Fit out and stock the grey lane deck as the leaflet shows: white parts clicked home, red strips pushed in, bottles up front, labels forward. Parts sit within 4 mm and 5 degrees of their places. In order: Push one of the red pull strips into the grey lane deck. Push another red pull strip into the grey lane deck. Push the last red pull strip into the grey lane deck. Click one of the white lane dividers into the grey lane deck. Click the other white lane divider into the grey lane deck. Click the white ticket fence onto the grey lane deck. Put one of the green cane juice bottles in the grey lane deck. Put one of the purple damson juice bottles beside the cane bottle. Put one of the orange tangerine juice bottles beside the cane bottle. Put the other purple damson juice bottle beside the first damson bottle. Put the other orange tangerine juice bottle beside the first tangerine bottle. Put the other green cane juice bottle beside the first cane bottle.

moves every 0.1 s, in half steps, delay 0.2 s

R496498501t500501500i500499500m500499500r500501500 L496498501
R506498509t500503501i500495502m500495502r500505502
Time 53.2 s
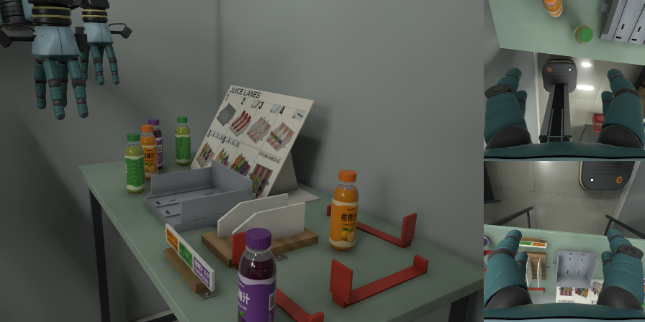C515 R419527436500600500441500581112t519434631i519566631m481566631r481434631e382464369 L408522525500600500559500419112t519566631i519434631m481434631r481566631e342481561

R519498522t500512504i500481505m500481505r500519505
R545500547500498500500t500503501i500495502m500495502r500505502
R575500574t500516503i500475503m500475503r500525503 L498500500
R598504593500496498500t500498497i500505496m500505496r500495496
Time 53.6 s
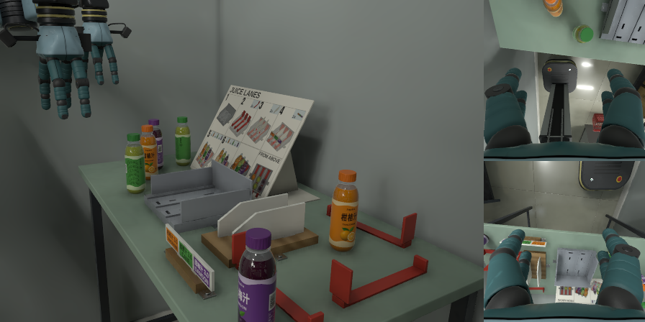C515 R421527438500600500441500581099t519441633i519556634m481556634r481444634e384466370 L407522525500600500559500419112t519566631i519434631m481434631r481566631e342481561

R611508605502496498500t500497497i500507496m500507496r500493496e624680628
R610514611502494498500t500495497i500509496m500509496r500491496e601632644
R609518615500494498500t500502499i500502498m500502498r500498498e583564644
R607524616499492496500t500504500i500498499m500498499r500502499e569514637
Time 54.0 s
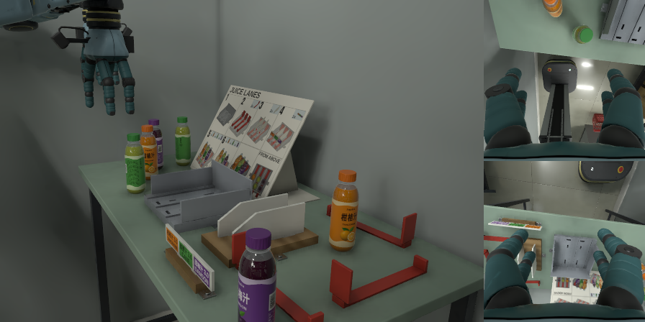C515 R438528452499600501439499579098t519442632i519556632m481556632r481444632e404490383 L408522525500600500559500419112t519566631i519434631m481434631r481566631e342481561

R608532612499492494500t500505500i500497500m500497500r500503500e555494631
R604550600t500504500i500496500m500496500r500504500
R593570588501494494500t500505500i500495500m500495500r500506500
R570578567t500511500i500489500m500489500r500511500
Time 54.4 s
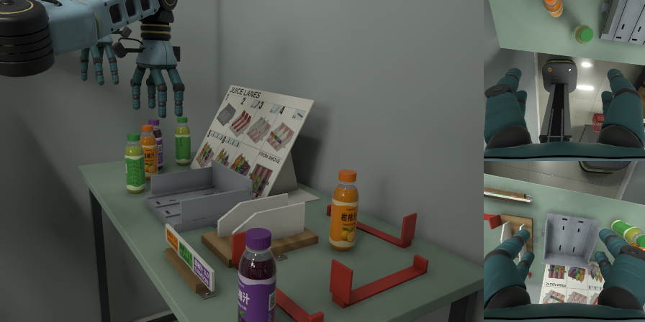C515 R455532469497600500436498577093t519446631i519555631m481555631r481445631e417498407 L408522525500600500559500419112t519566631i519434631m481434631r481566631e341481561

R540572541t500511500i500489500m500489500r500511500
R516550519501498494500t500511500i500489500m500489500r500511500
R503526505t500511500i500489500m500489500r500511500
R500508500t500512500i500489500m500489500r500511500
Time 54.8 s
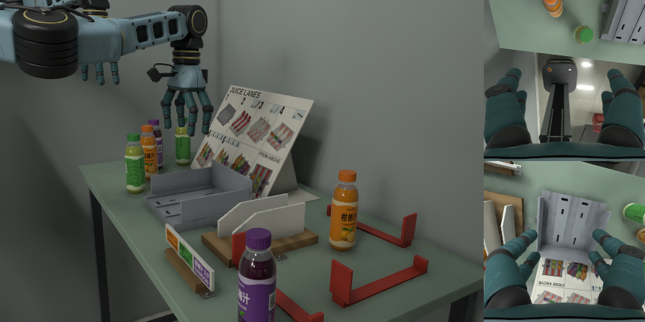C515 R468545482498600500434499575071t519457631i519544631m481544631r481456631e420500424 L408522525500600500559500419112t519566631i519434631m481434631r481566631e342481561

Rt500512500i500489500m500489500r500511500
Rt500512500i500488500m500488500r500512500
Rt500513500i500488500m500488500r500512500
Rt500506500i500487500m500487500r500513500
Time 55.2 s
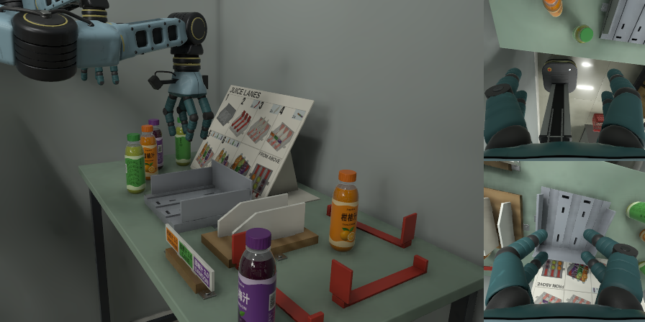C515 R469547483500600500433500574048t519470631i519534631m481534631r481467631e420501424 L408522525500600500559500419112t519566631i519434631m481434631r481566631e342481561

Rt500505500i500494500m500494500r500506500
R494496499i500494500m500494500r500506500
Rt500508498i500490497m500490497r500509497
Rt500502499i500497499m500497499r500503499
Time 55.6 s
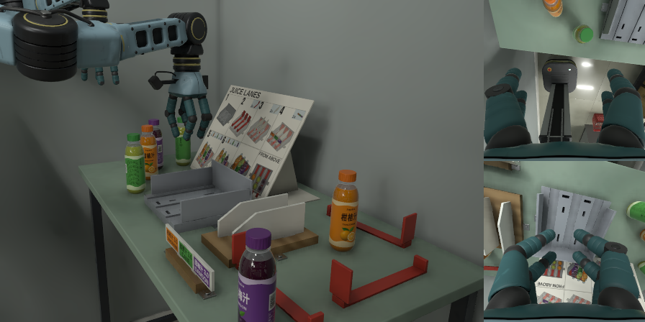C515 R469547483500600500433500575024t519480631i519520632m481520632r481480632e420501424 L408522525500600500559500419112t519566631i519434631m481434631r481566631e342481561

hold
Rt500497501r500498501
Ri500502501m500502501
hold
hold
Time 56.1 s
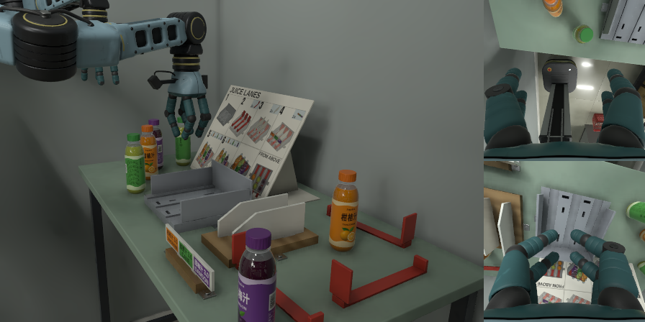C515 R469547483500600500433500575016t519484631i519516630m481516630r481484630e420501424 L408522525500600500559500419112t519566631i519434631m481434631r481566631e342481561

B504496499
B510491498
B517484497
B523478496
B530472495
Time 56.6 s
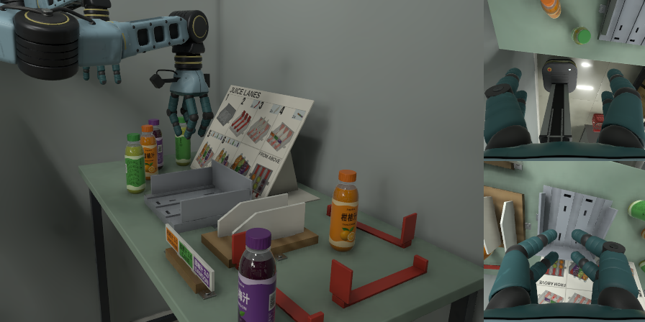C515 R471547482500600500434500575018t519483631i519517631m481517631r481483631e422501423 L410522524500600500559500419112t519566631i519434631m481434631r481566631e344481561

B535467493
B540462492
B544458492
B548455491
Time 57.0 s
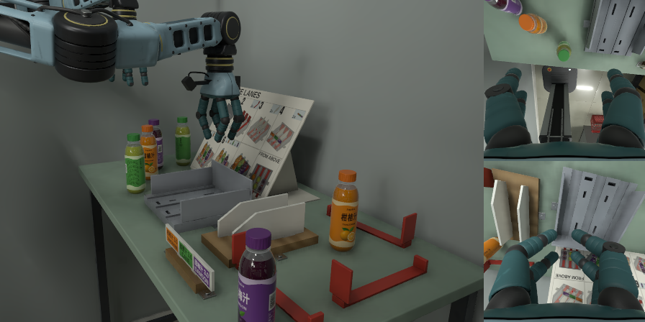C515 R487547478500600500435500576018t519483631i519517631m481517631r481483631e437501420 L427522521500600500558500418112t519566631i519434631m481434631r481566631e361481558

B550452490
B552451490
B553450491
B553450490
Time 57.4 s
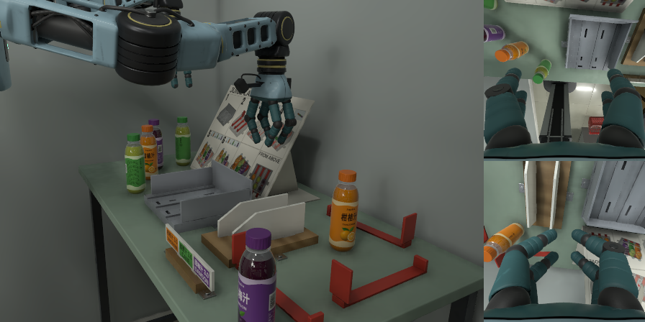C515 R517547468500600500437500578018t519483631i519517631m481517631r481483631e462501413 L459522513500600500555500417112t519566631i519434631m481434631r481566631e390481553

B552450490
B550452490
B548455491
B544459492
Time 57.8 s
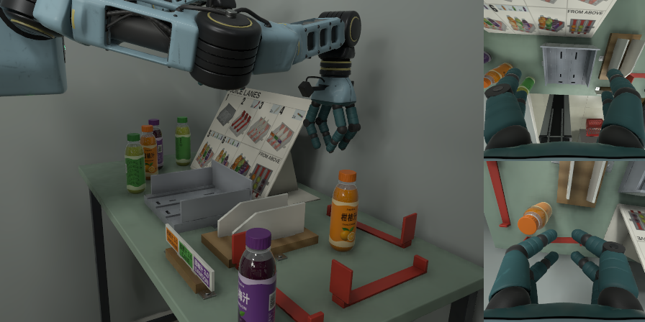C515 R547547458500600500439500579018t519483631i519517631m481517631r481483631e491501404 L490522505500600500553500415112t519566631i519434631m481434631r481566631e423481547

B539463493
B534467494
B529473494
B523479495
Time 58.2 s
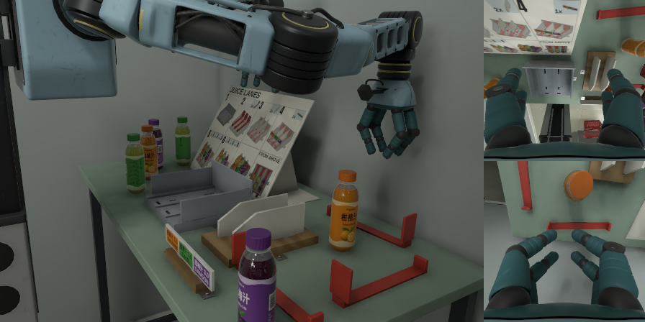C515 R572547449500600500441500581018t519483631i519517631m481517631r481483631e514501396 L515522497500600500551500414112t519566631i519434631m481434631r481566631e449481541

B517485497
B510491499
hold
hold
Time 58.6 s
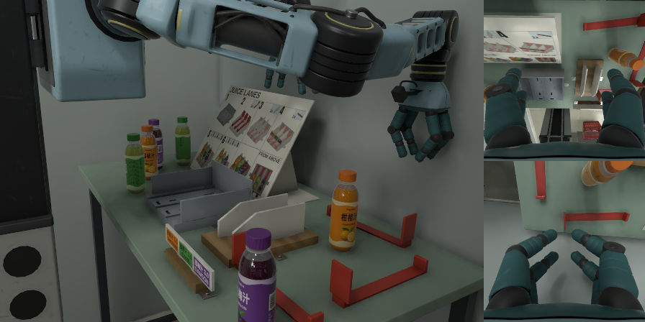C515 R583547445500600500442500581018t519483631i519517631m481517631r481483631e527501392 L527522493500600500550500413112t519566631i519434631m481434631r481566631e464481537

hold
hold
hold
hold
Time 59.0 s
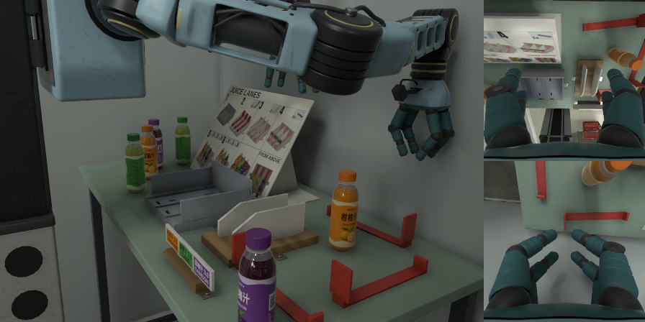C515 R583547445500600500442500581018t519483631i519517631m481517631r481483631e528501391 L527522494500600500550500413112t519566631i519434631m481434631r481566631e465481537

hold
hold
R494514501
R497538503
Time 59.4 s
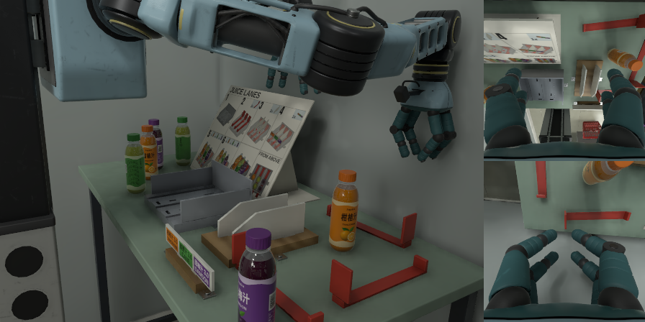C515 R584547445500600500442500581018t519483631i519517631m481517631r481483631e528501392 L528522493500600500550500413112t519566631i519434631m481434631r481566631e466481537

R498568502500498500500
R499588504
R499600504
R497604507
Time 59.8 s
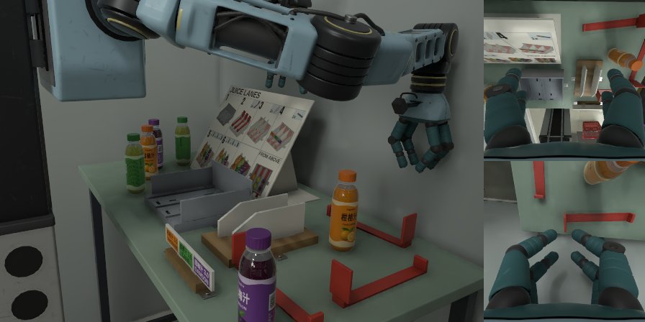C515 R584555445500600500442500581018t519483631i519517631m481517631r481483631e528503392 L527522493500600500550500413112t519566631i519434631m481434631r481566631e466481537

R497604505500498498500
R497598503
R496580501
R496558501
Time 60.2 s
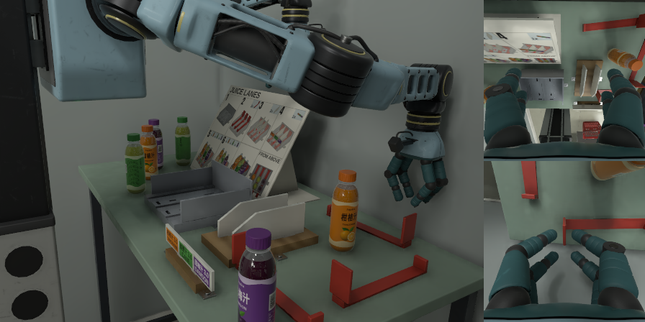C515 R584572446499600500441500581019t519483631i519517631m481517631r481483631e527509395 L527522493500600500550500413112t519566631i519434631m481434631r481566631e466481537

R498530500
R496512501
hold
hold
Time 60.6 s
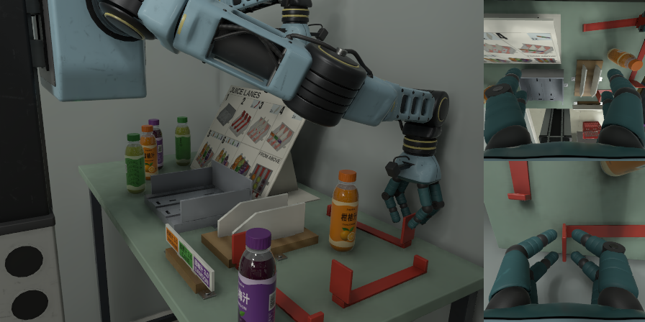C515 R584582446500600500440500580019t519483631i519517631m481517631r481483631e525513398 L527522493500600500550500413112t519566631i519434631m481434631r481566631e466481537

hold
Rt500503499i500496499m500496499r500504499 L481498516t500497501i500505502m500505502r500495502
R498498500t500510496i500485494m500485494r500515494 L463498535t500488504i500518505m500518505r500482505
R498498502500502500500t500505500i500495500m500495500r500505500 L431498566t500495500i500504500m500504500r500496500e450496580
Ri500498501m500498501r500502501 L405500592i500500498m500500498r500500498e423490605
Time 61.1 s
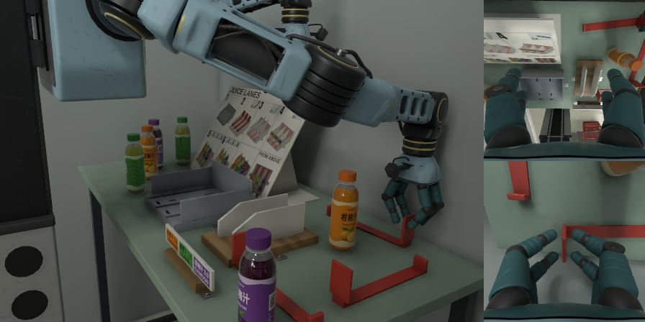C515 R584582446500600500440500580017t519483631i519517631m481517631r481484631e525513398 L527522494500600500550500413112t519566631i519435631m481435631r481565631e465481537

Rt500499500i500500501m500499500r500501500 L387500611t500501498i500496497m500496497r500504497e400498616
Rt500516492i500476487m500475487r500525487 L378502619t500498499i500500498m500500498r500500498e385508611
Rt500529482i500459468m500459468r500541468 L377502619t500496499i500503499m500503499r500497499
Rt500532477i500457458m500456457r500544457 L377506619t500496500i500504500m500504500r500496500
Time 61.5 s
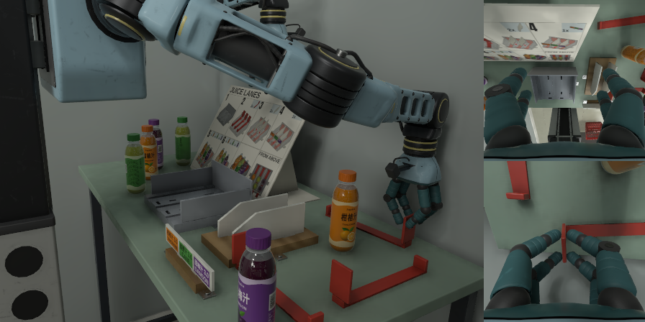C515 R584582446500600500441500581006t519488631i519511630m481511630r481489630e525513399 L516522504501600500550500413103t519560632i519441632m481441632r481559632e454481554

R496498499r500543458 L377508619t500495500i500505500m500505500r500495500
R496496499 L377510619t500494501i500508502m500508502r500492502
R496490499t500530478 L375512619t500480501i500530501m500530501r500470501
R498480498m500457458 L375514619t500496500i500504500m500504500r500496500
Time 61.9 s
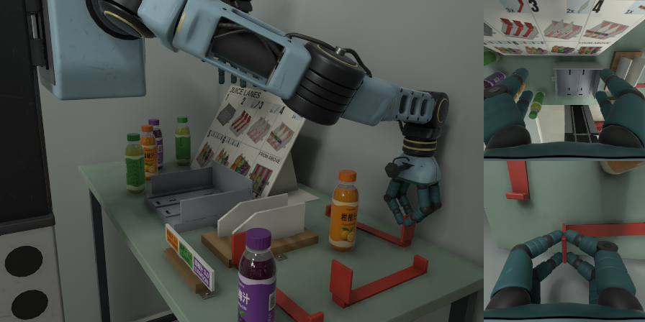C515 R584582446500600500441500581000t519492628i519507629m481508629r481493629e525512399 L497522525502600500550499413096t519556631i519443631m481443631r481557631e431483569

R496456499 L377518619500500502500t500499499i500499498m500499498r500501498
R492432502502498500500 L378524619t500495499i500504498m500504498r500496498
R479404507502492500500 L383538613t500486499i500517498m500517498r500483498
R462384512502486502500 L392548603t500496500i500506500m500506500r500494500
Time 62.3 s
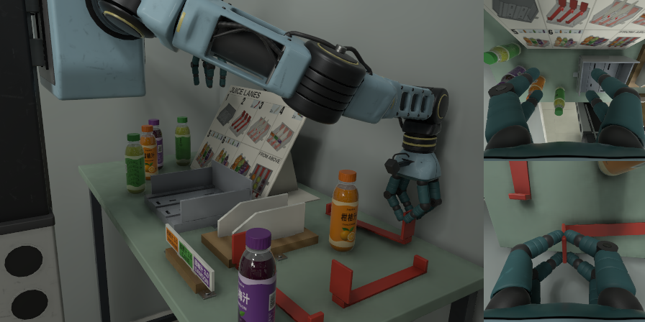C515 R584579446500600500441500581000t519492628i519507629m481508629r481493629e525512398 L474525547501600500550499413073t519546632i519456632m481456632r481544632e403484575

R437380522502476502500 L417554578t500481496i500527494m500527494r500473494
R412390529503468503500 L445550549t500491500i500508500m500508500r500492500
R390408540505458505500 L473534524t500489500i500505500m500505500r500495500
R374426550505452505500 L490516508i500499502m500499502r500501502
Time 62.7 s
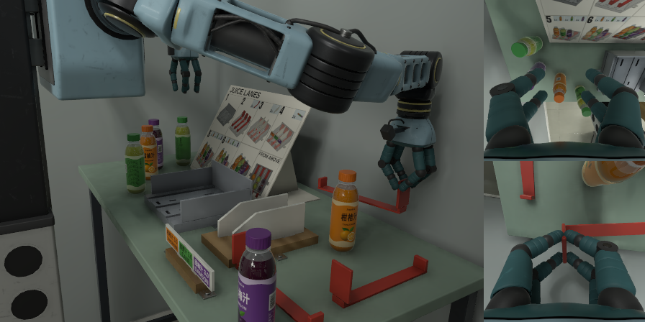C515 R580565448501600501437500578000t519492628i519507629m481508629r481493629e526507391 L458531564501600499550499413054t519536631i519466631m481466631r481534631e379484570

R363444557506446507500 Lt500490497i500517495m500517495r500483495
R356456562505444505500 Lt500478491i500536483m500536483r500464483
R353470567507444505500 Lt500501501i500498501m500498501r500502501
R352478571509444504500
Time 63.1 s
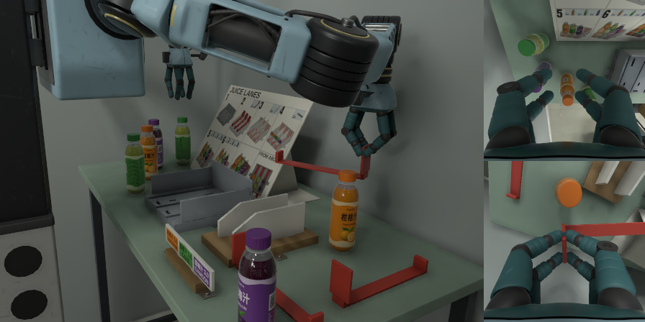C515 R559548457499600503418497558000t519492628i519507629m481508629r481493629e526505386 L453537568500600500550499413027t519522630i519479630m481479630r481521630e376483569

R353488575509444504500
R353494577509444504500
R356500581509444504500 Lt500502500
R359504584511444502500
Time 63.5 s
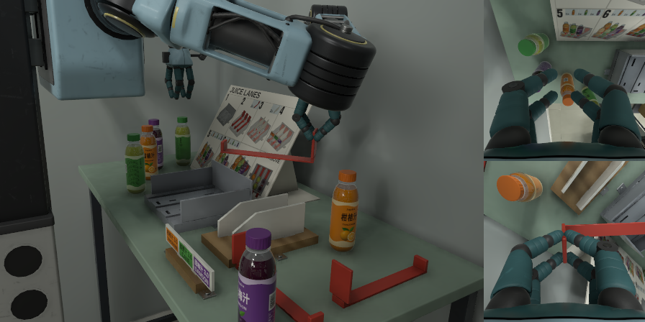C515 R535544469497600507404495528000t519492628i519507629m481508629r481493629e526507391 L453537568500600500550500413024t519521631i519481630m481480631r481520631e376483569

R360508588511442502500
R362514589510444500500
R364522591512444499500t500529479m500457457
R369532592512446499500
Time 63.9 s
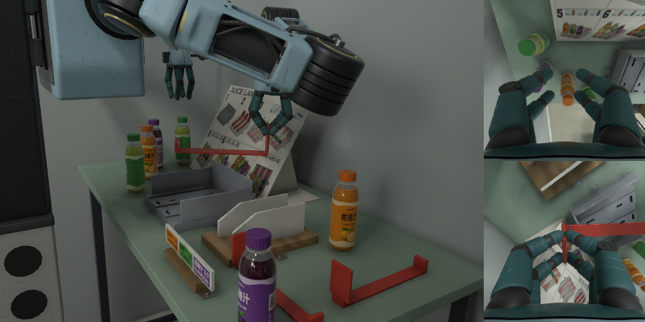C515 R511545483493599510400494496000t519492628i519507629m481508629r481493629e526511405 L453537568500600500550500413030t519523631i519477631m481477631r481523631e376483569

R377548592512450499500
R386564586510456500500
R405586572510468500500
R428602555508478500500
